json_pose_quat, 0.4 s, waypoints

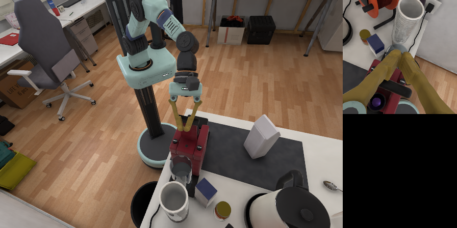R 525 -10 344, 59 -39 -71, -55 -84 0, 0. Camera 768 -126 726, -61 21 -77, 42 90 -9
{"arm": {"position": [0.525, -0.010, 0.344], "rotation": [0.110, 0.886, -0.263, 0.366], "gripper": 0.000}}

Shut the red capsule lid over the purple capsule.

{"arm": {"position": [0.471, 0.043, 0.337], "rotation": [0.108, 0.887, -0.263, 0.363]}}
